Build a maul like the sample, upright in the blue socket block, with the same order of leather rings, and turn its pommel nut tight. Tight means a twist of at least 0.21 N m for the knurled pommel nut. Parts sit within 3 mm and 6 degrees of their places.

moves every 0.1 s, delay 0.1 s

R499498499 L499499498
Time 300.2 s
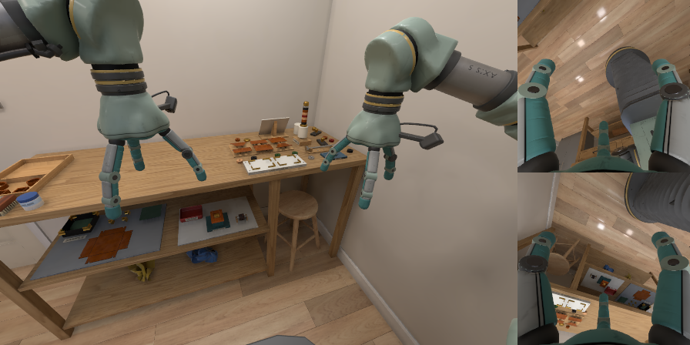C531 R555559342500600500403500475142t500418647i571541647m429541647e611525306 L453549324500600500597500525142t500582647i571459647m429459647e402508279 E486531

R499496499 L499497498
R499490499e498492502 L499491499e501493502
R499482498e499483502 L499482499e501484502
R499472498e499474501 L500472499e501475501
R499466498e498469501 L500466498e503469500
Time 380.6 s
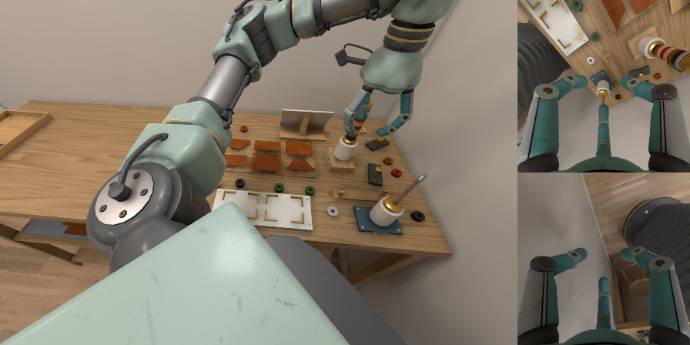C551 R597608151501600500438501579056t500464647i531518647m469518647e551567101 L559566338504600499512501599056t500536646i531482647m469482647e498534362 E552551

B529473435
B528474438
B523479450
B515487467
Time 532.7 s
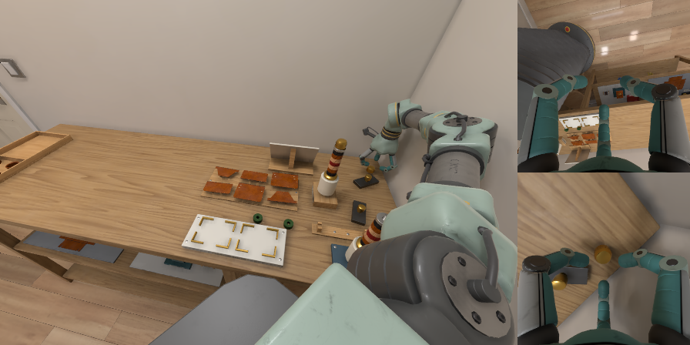C542 R620631407507599509600493498046t500469633i527516633m473516633e600556335 L406565235500600500401500484055t500536646i531482646m469483646e368534183 E461542

R500500500501500500500
hold
hold
hold
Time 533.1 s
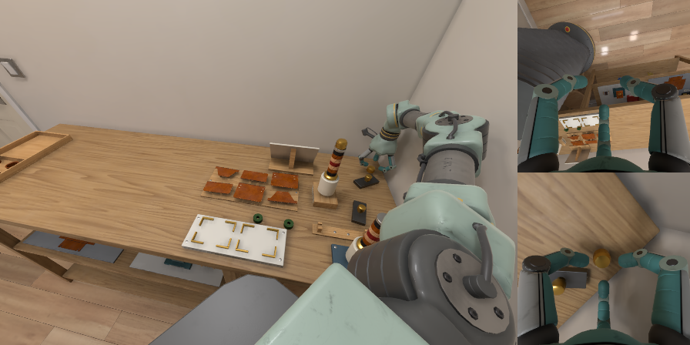C542 R620632408507599510600493498046t500469633i527516633m473516633e600556335 L406565235500600500401500484055t500536646i531482646m469483646e368534183 E461542

R499509498t500503500i496497500m504498500
R498520498
R498523498t500503500i496497500m504497500e491511507
R499518498t500506500i496498500m504497500e493511506
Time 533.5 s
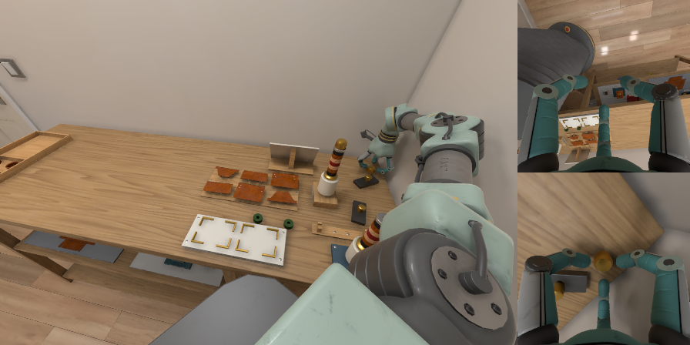C542 R620636408507599509600493498039t500472633i523513633m476514633e599557337 L406565235500600500401500484055t500536646i531482646m469483646e368534183 E461542

R500509499i496498500m504497500
R500503498t500505500i496498500m504498500
Rt500503500i496497500m504498500
Rt500503500i500500499m504498500
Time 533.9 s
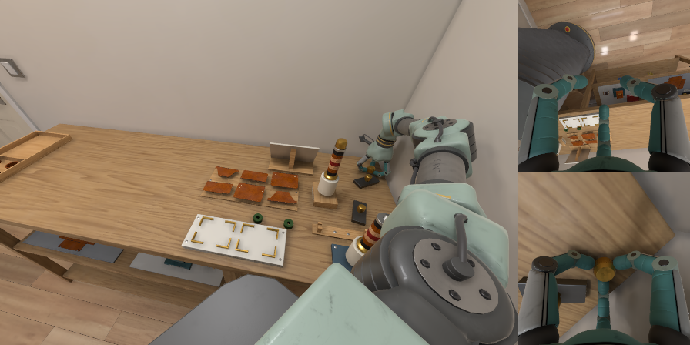C542 R620639408507599510600493498029t500478633i519511633m481511633e598559337 L406565235500600500401500484055t500536646i531482646m469483646e368534183 E461542

Rt500503500i501501500m504498500
Rt500500499i498499499m501499499
Rt500501498i494496497m503498497
Rt500502497i491495496m505497496
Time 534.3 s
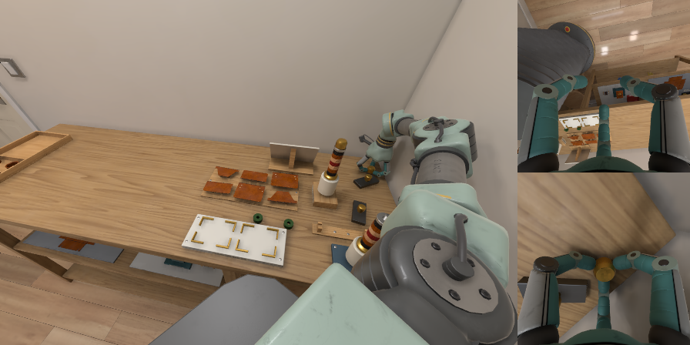C542 R620639408507599510600493498027t500478633i519511632m482510632e598559337 L406565235500600500401500484055t500536646i531482646m469483646e368534183 E461542

Rt500503498i493496497
Rt500504498
hold
hold
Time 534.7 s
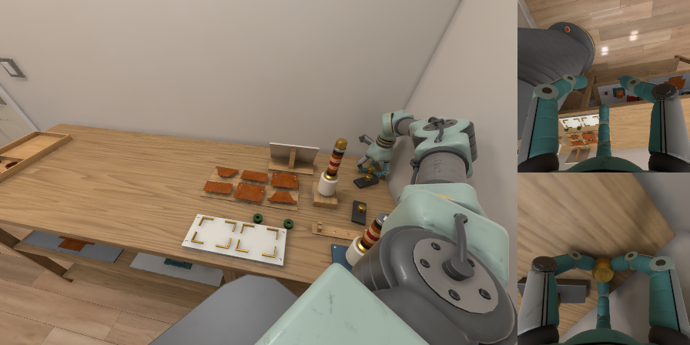C542 R620639408507599510600493498025t500478632i518510632m482510632e598559337 L406565235500600500401500484055t500536646i531482646m469483646e368534183 E461542

R499484498
R497469500
R489453507500495500500
R479445514500489500500
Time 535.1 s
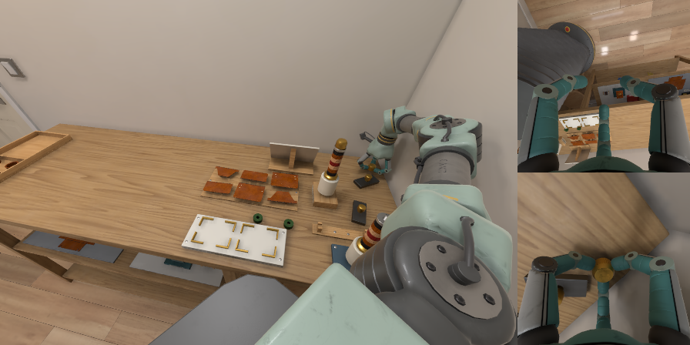C542 R619632408507599510600493499025t500479632i518510632m482510632e600557335 L406565235500600500401500484055t500536646i531482646m469483646e368534183 E461542

R468442519500484499500t500504498i494496497m507497497
R460441519500482499500t500505498i493496496
R456443516500482499500t500505497i492495495m508496496
R453444512500481500500
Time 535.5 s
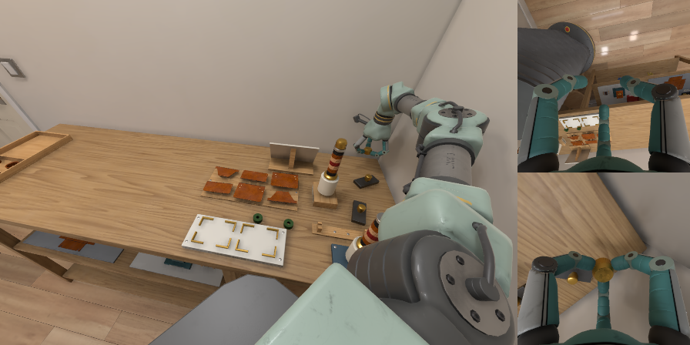C542 R607614415506599511598492518025t500479632i518510632m483510632e597551338 L406565235500600500401500484055t500536646i531482646m469483646e368534183 E461542

R451446509500481500500
R449447506500481500500
R447449504500482500500
R445450501500482500500
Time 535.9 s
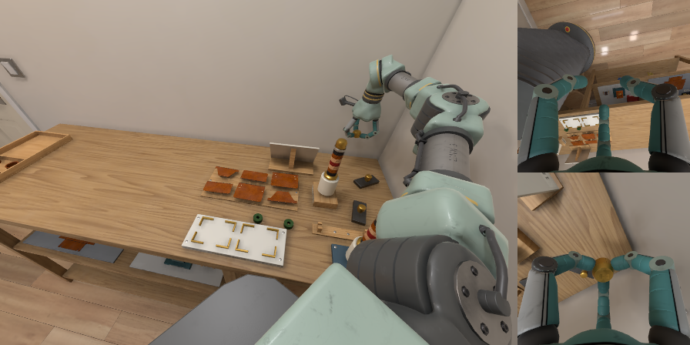C542 R591598418503599512592492538025t500479632i518509632m483510632e593544340 L406565235500600500401500484055t500536646i531482646m469483646e368534183 E461542

R443452499499482500500
R442454496499481500500
R441456494500481500500
R440458491500481500500
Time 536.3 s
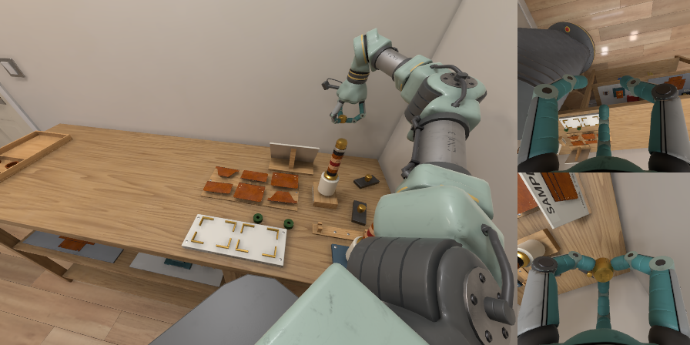C542 R573583418501599512582493556025t500479632i518509632m483510632e587537343 L406565235500600500401500484055t500536646i531482646m469483646e368534183 E461542

R439460488500482500500
R438463485500482501500
R437468480500482501500
R438474476500481501500
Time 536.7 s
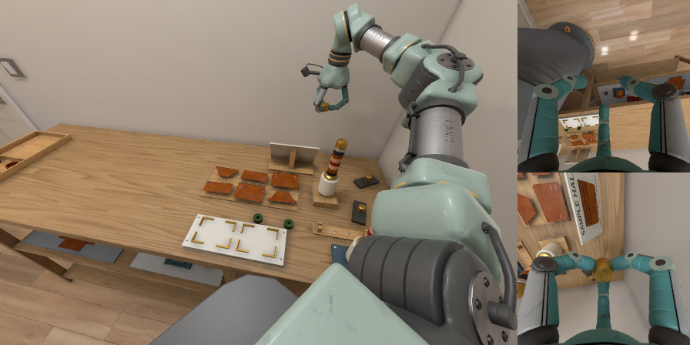C542 R553571414498599512569493572025t500479632i518509632m483510632e581530344 L406565235500600500401500484055t500536646i531482646m469483646e368534183 E461542

R444483471500483500500
R454492470500485500500
R467499473500489500500
R479503479499492501500
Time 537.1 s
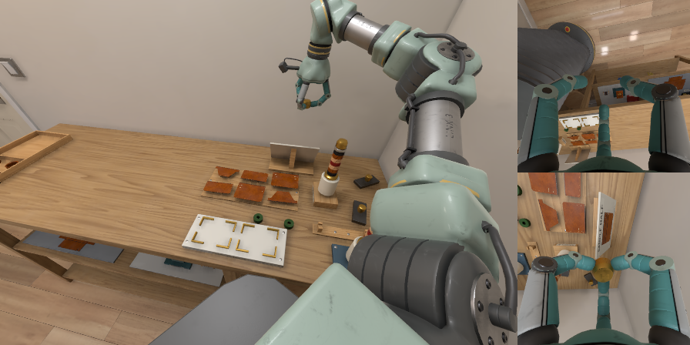C542 R536568405497599512555492583025t500479632i518509632m483510632e580527344 L406565235500600500401500484055t500536646i531482646m469483646e368534183 E461542

R489503486
hold
R499499497500499500500i492496496m507495496
hold
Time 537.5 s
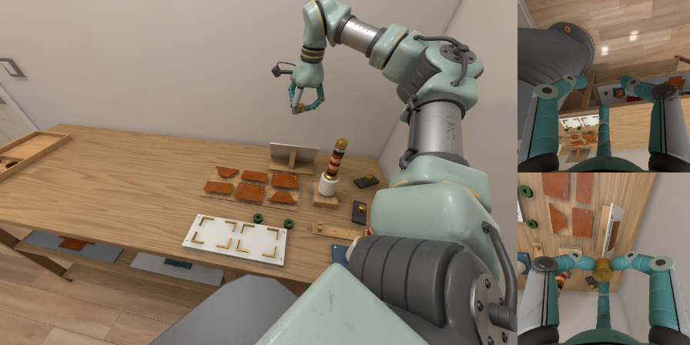C542 R533569402495599511552493585025t500478632i518509632m483509632e581528344 L406565235500600500401500484055t500536646i531482646m469483646e368534183 E461542

R500498499
R500498498
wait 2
B499503497
B496510489
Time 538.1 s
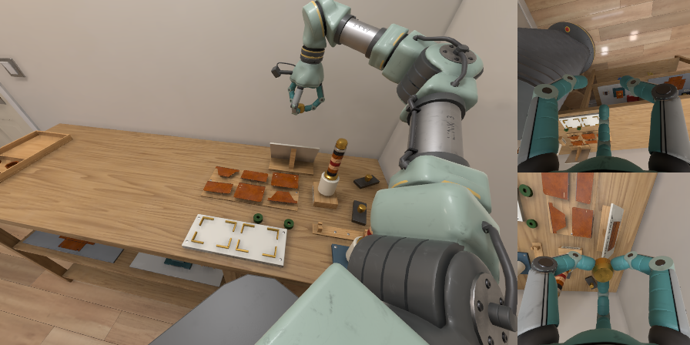C542 R533569402496599511552493585025t500478632i518509632m483509632e581528344 L406565234500600500401500484055t500536646i531482646m469483646e368534183 E461542

B491521477
B486534464
B482545452
B479553442
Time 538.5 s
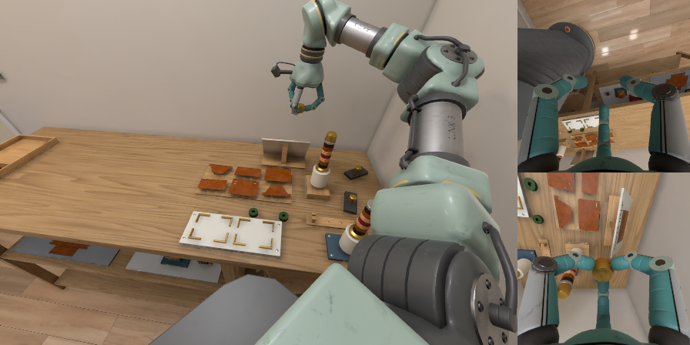C542 R533570401496599510552493585025t500478632i518509632m483509632e580528342 L406564233500600499401500484055t500536646i531482646m469483646e367534180 E461542

B476559436
B475564431
B475566429
B476566429
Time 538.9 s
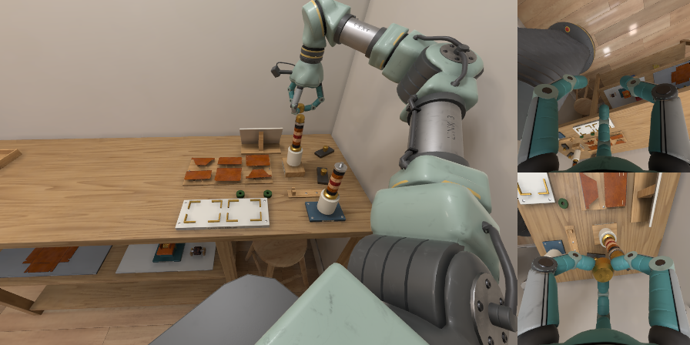C542 R533569402495599511552493585025t500478632i518509632m483509632e580528344 L406565234500600500401500484055t500536646i531482646m469483646e367534183 E461542

B477562433
B478557438
B480549446
B484540456
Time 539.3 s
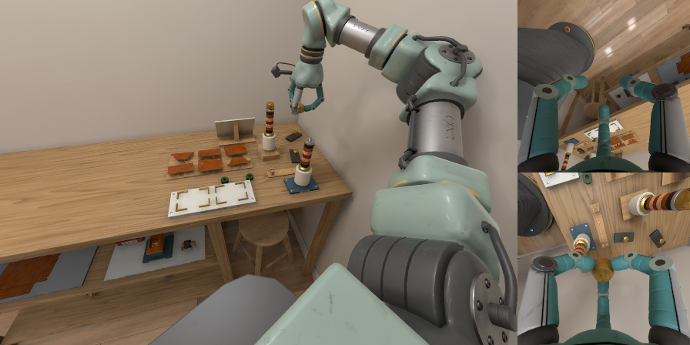C542 R533569403496599511552493585025t500478632i518509632m483509632e581528345 L406565235500600500401500484055t500536646i531482646m469483646e368534185 E461542

B488529468
B493517481
hold
hold
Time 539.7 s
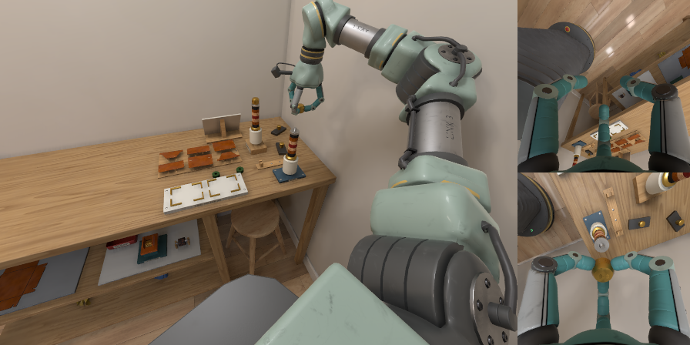C542 R533569403496599511552493585025t500478632i518509632m483509632e581528346 L406565235500600500401500484055t500536646i531482646m469483646e369534185 E461542

hold
hold
hold
hold
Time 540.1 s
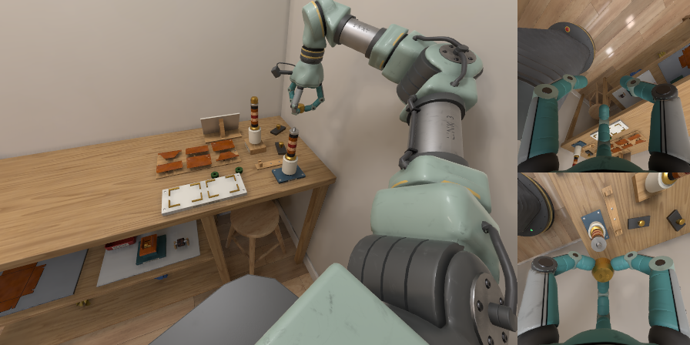C542 R533569402496599511552493585025t500478632i518509632m483509632e581528343 L406565234500600499401500484055t500536646i531482646m469483646e368534183 E461542

hold
hold
hold
hold
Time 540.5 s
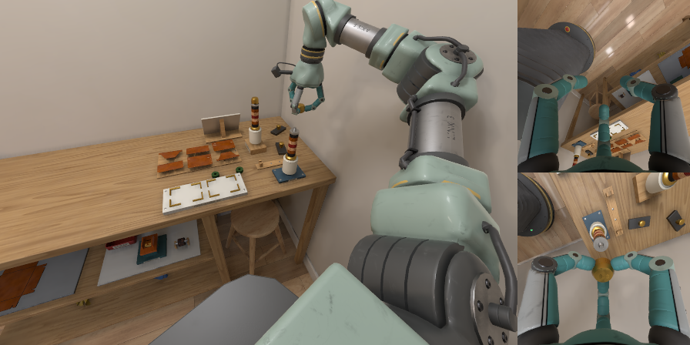C542 R533569402496599511552493585025t500478632i518509632m483509632e581528344 L406565235500600500401500484055t500536646i531482646m469483646e368534183 E461542

hold
hold
Rt500505498m507495495
R499501498
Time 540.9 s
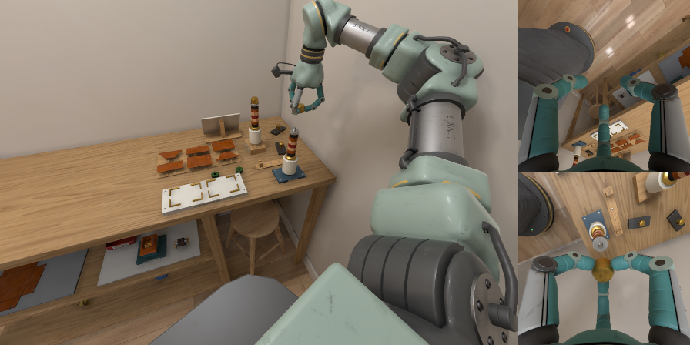C542 R533569402496599511552493585025t500478632i518509632m483509632e581528344 L406565234500600500401500484055t500536646i531482646m469483646e368534183 E461542

R498509498
R497515498
R498516498
R498512498
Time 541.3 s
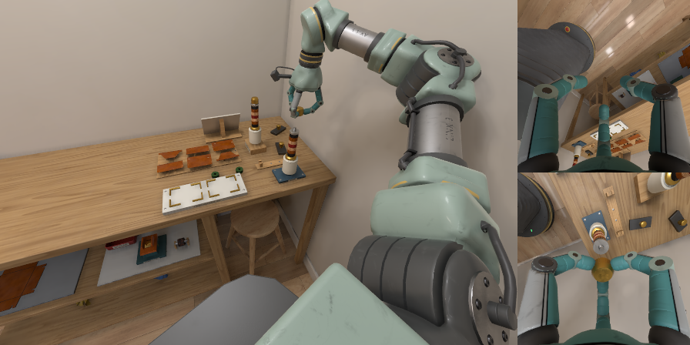C542 R532573402496599511552493585025t500478633i517509632m482509632e581530344 L406565235500600500401500484055t500536646i531482646m469483646e368534183 E461542

R499506498
hold
R500499498
hold
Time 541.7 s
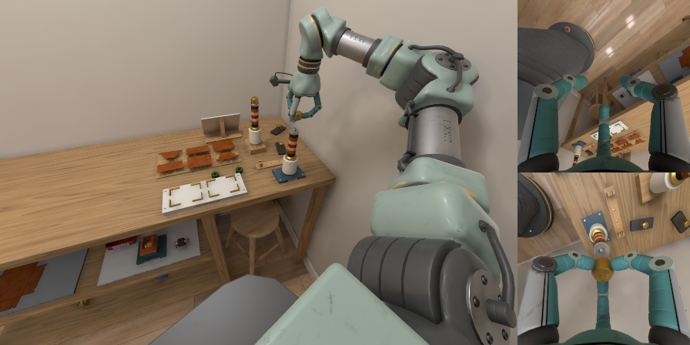C542 R532575402496599511552493585025t500478633i517509632m482509632e582531344 L406565235500600500401500484055t500536646i531482646m469483646e368534183 E461542

hold
hold
hold
R501498499
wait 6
R499508500499500502500
R497517502497500503500t500506497i494495497m508496495
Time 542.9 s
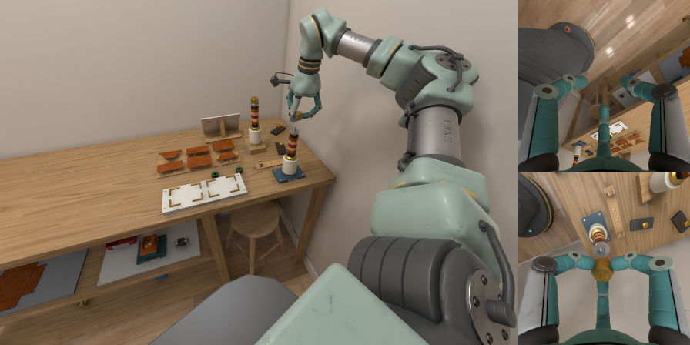C542 R532576402495599511552493585025t500478633i517509632m482509632e582531345 L406565235500600500401500484055t500536646i531482646m469483646e368534183 E461542

R497522502
R498518501
R499512499
R500507498i492496496m507495495
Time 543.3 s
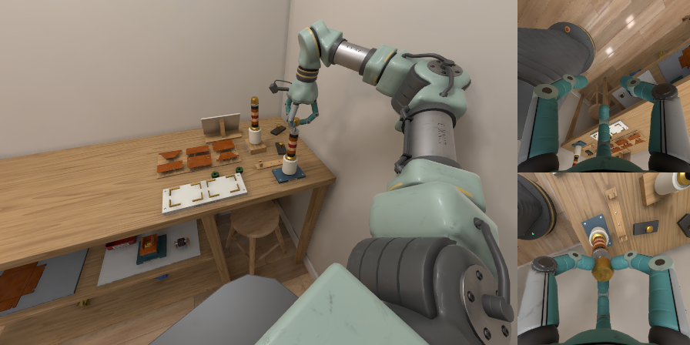C542 R531583403493599508552497586025t500478633i518508633m483509632e582535345 L406565234500600500401500484055t500536646i531482646m469483646e368534183 E461542

R500505498
R500504499
hold
R500500499
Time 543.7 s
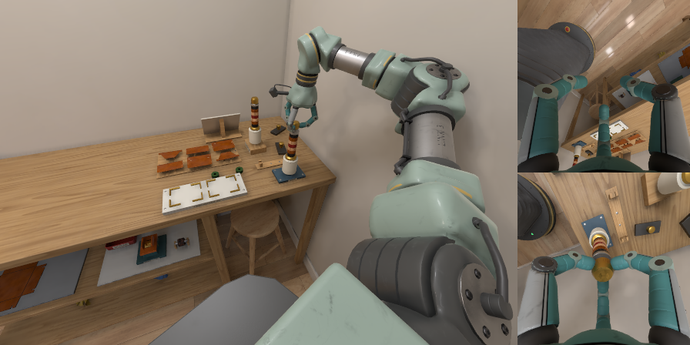C542 R531585403493599508552497586025t500478633i518509633m483509632e582536346 L406565234500600500401500484055t500536646i531482646m469483646e368534183 E461542

hold
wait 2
R500498498498500498500
R500499499496500496500
R499499499494500495500
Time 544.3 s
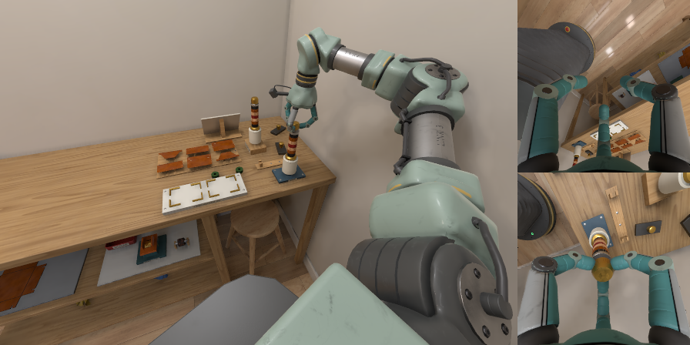C542 R531585403495600506552497586025t500478633i518509633m483509632e580535346 L406565235500600500401500484055t500536646i531482646m469483646e368534183 E461542

R499500499493503495500
R499500499495518496500
R501500498497536498500
R502500498499550499500
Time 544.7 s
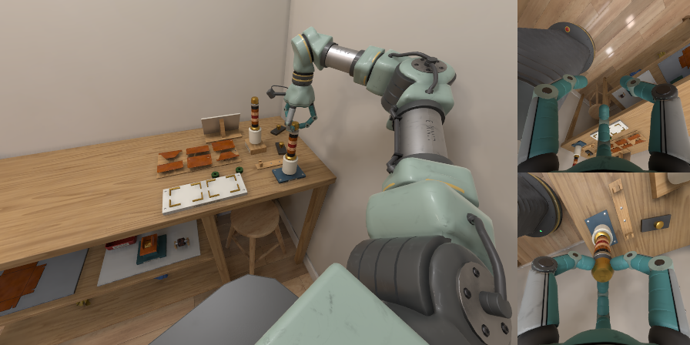C542 R531586403500600500564500577024t500478633i517508632m483509632e576534348 L406565234500600500401500484055t500536646i531482646m469483646e368534183 E461542

R502501498500556500500
R502500498500554500500
R501500498500544500500
R501499499500532500500
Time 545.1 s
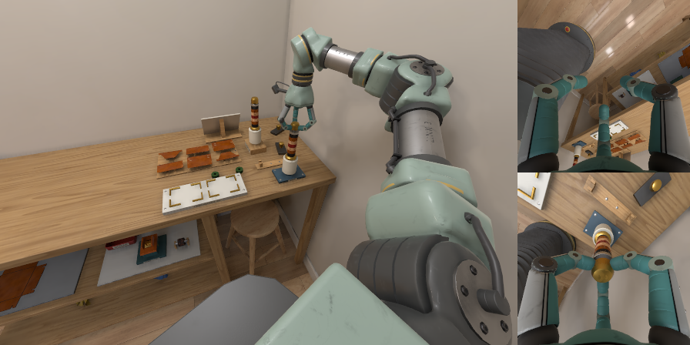C542 R532586403500600501596500528024t500478632i517508632m483509632e576535348 L406565235500600500401500484055t500536646i531482646m469483646e368534183 E461542

R500499499500524500500
R500499499500520500500
R501500498500520500500
R501499498500519500500
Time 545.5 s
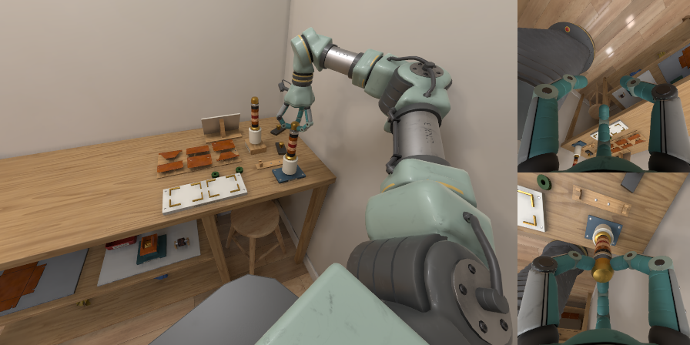C542 R532586403500600501600500502024t500478632i517508632m483509632e577536348 L406565235500600500401500484055t500536646i531482646m469483646e368534183 E461542

R501499498499521500500
R500499498499531500500
R500499498500543500500
R500500498500553500500
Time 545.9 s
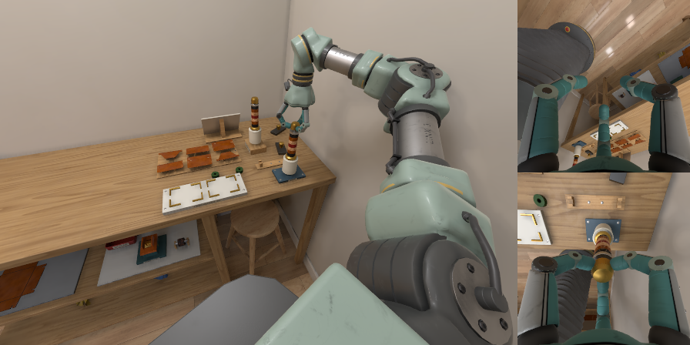C542 R532586403500600500596500471024t500478632i517508632m483509632e576537349 L406565235500600500401500484055t500536646i531482646m469483646e368534183 E461542

R501499498500557500500
R501499498500558501500
R501499498500558501500
R500499497500558500500
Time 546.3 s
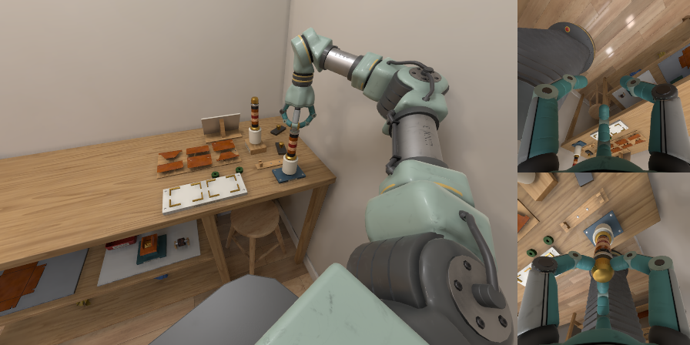C542 R532586402500600500559501420024t500478632i517508632m483509632e577538349 L406565235500600500401500484055t500536646i531482646m469483646e368534183 E461542

R500499497500559500500
R499499498500559500500
R499500498500559500500
R499500498500558500500
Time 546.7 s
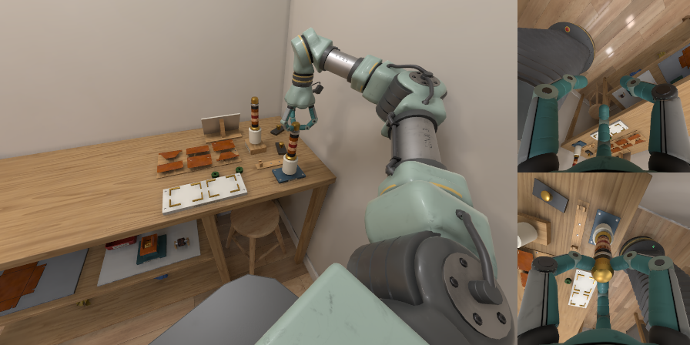C542 R532586402500600500498500400024t500478632i517508632m483509632e577540349 L406565235500600500401500484055t500536646i531482646m469483646e368534183 E461542

R499499498500558501500
R500499498500558501500
R500499499500559501500
R500499499500559500500
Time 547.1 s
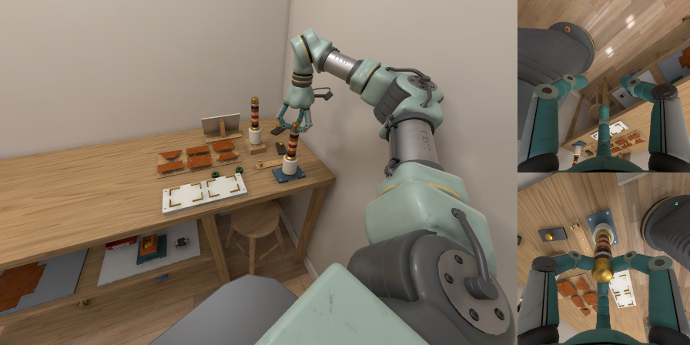C542 R532586402500600500438500422024t500478632i517508632m483509632e577542349 L406565235500600500401500484055t500536646i531482646m469483646e368534183 E461542

R499499499500559500500
R499499499500558500500t500506496i494497497m506495496
R499499499500558501500
R499499500500558501500
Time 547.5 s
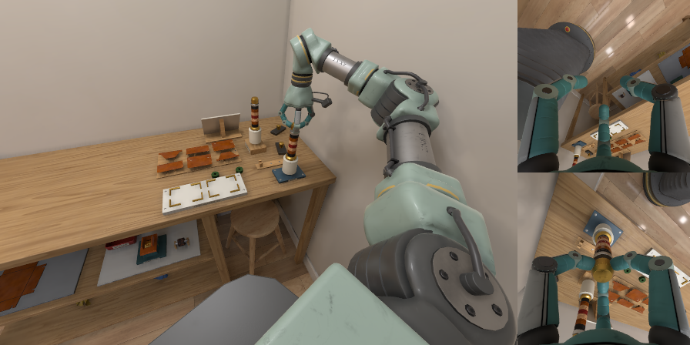C542 R531586402500600500403500476024t500478632i517508632m483508632e576544350 L406565235500600500401500484055t500536646i531482646m469483646e368534183 E461542

R499499500500558501500
R500499500500558500500
R500499500500558500500
R500499499500559500500
